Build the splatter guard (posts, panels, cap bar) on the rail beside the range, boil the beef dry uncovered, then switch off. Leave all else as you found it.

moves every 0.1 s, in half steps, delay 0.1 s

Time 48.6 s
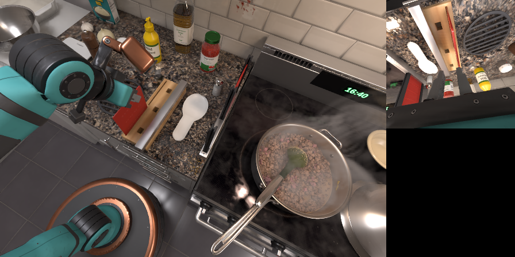C564 R461605325523588543411500546026

R468500491
hold
hold
hold
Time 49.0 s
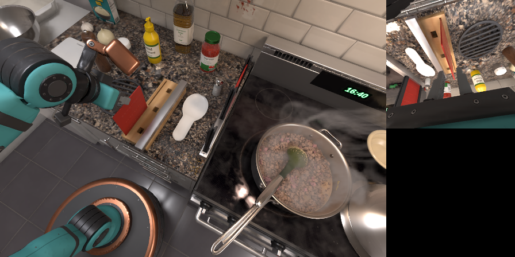C564 R455606324522588543411500546026

hold
hold
R501500498
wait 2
R501512498
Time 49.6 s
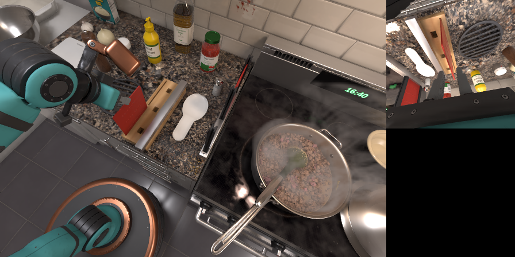C564 R455606324522588543411500546026

R501526498
R501542498
R501552498
R499550497
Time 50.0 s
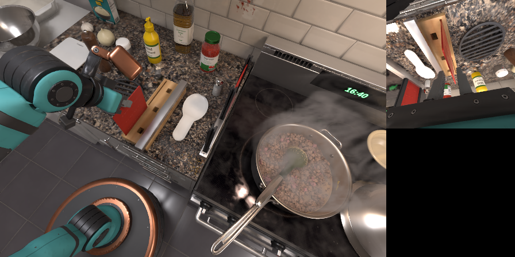C564 R456610324522588543411500546026

R499542497
R498526499
hold
hold
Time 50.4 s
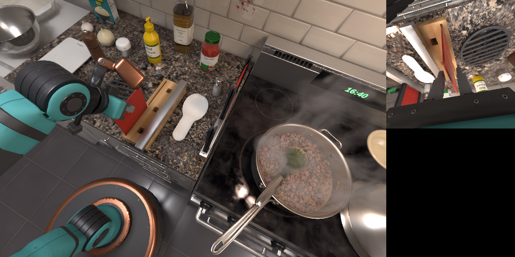C564 R456617323522588542411500546026

R501500498500500500474
hold
hold
hold
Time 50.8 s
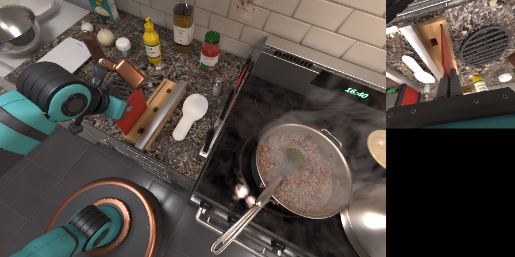C564 R456617324522588543411500546003

R498498499
hold
hold
hold
R501482498
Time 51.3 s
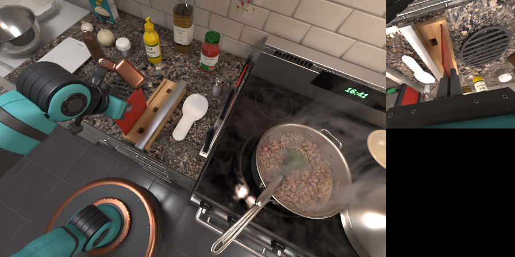C564 R456617324522588542411500546003

R501464498
R501442498
R504428498
R519424495
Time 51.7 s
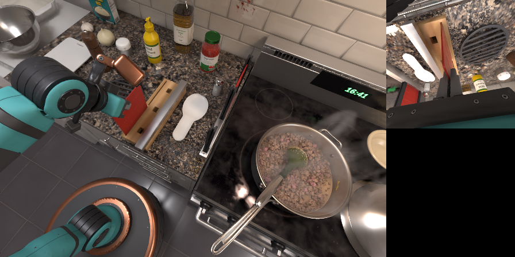C564 R456612324522588542411500546003

R541422493
R570424489
R594424484
R613424483
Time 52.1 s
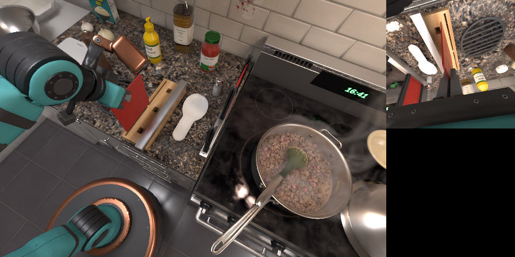C564 R461602323522588542411500546003

R622424479
R626420480
R626418480
R626416480
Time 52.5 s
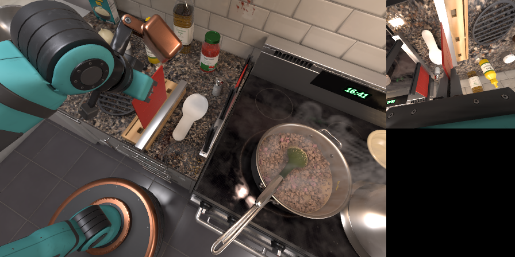C564 R481589320521588542411499546003

R625416479
R625416479
R625418479
R624424480
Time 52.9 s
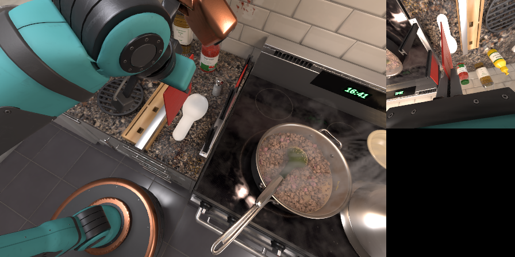C564 R498577317522588542411500546003

R621432481
R608444483
R591460485
R564482488
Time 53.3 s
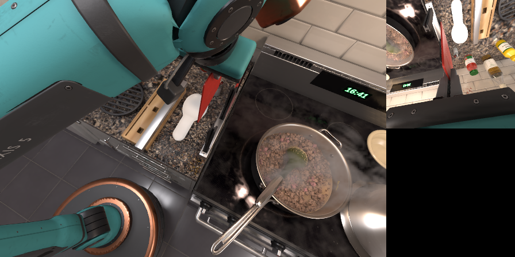C564 R518567314522588542411500546003

R539500492
R517508494
hold
hold
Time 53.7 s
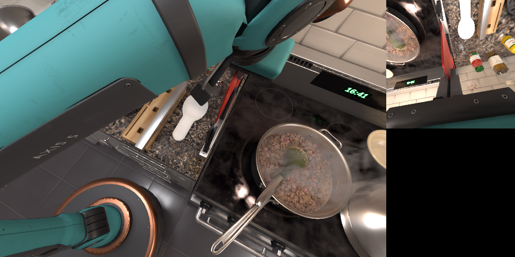C564 R526565312522588542411500546003

hold
hold
hold
hold
R496496500
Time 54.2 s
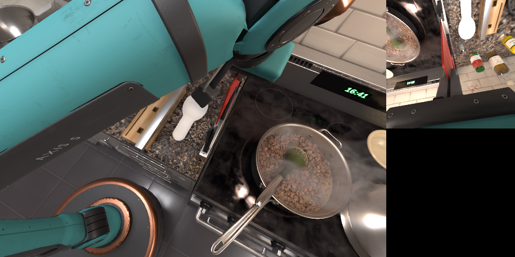C564 R527566312522588542411500546003

hold
hold
R496496500
R496500500
R496504500
